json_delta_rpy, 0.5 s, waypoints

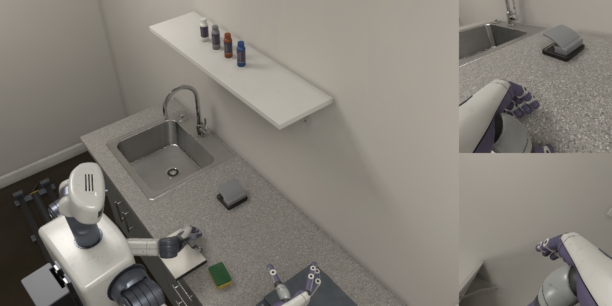R 405 -467 541, 65 75 11, 75 -66 -2, 96, tips 15 -12 123, 21 106 124, 4 106 125, -13 107 122, -28 104 102. L 487 104 21, 48 -23 -85, -58 -81 -11, 57, tips 16 -11 124, 21 -83 125, 4 -83 125, -13 -84 121, -27 -86 109. Base. Camera -139 -885 1572, 47 57 -67, 74 -67 -4

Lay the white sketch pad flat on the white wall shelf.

{"right": {"position": {"x": 0.3, "y": 0.2, "z": -0.8}, "rotation": {"roll": 0.0, "pitch": 0.1, "yaw": 0.0}}, "left": {"position": {"x": -17.3, "y": 2.1, "z": -0.9}, "rotation": {"roll": 0.5, "pitch": -0.1, "yaw": 0.0}, "thumb": {"thumb_x": -0.5, "thumb_y": 0.4, "thumb_z": 0.1}, "index": {"index_x": 0.0, "index_y": 0.2, "index_z": 0.2}, "middle": {"middle_x": 0.0, "middle_y": -0.7, "middle_z": -0.1}, "ring": {"ring_x": 0.0, "ring_y": -0.7, "ring_z": 0.1}, "little": {"little_x": -0.4, "little_y": 0.1, "little_z": 0.0}}, "base": {"forward": -0.2, "left": -0.4, "turn_left": 0.0}}
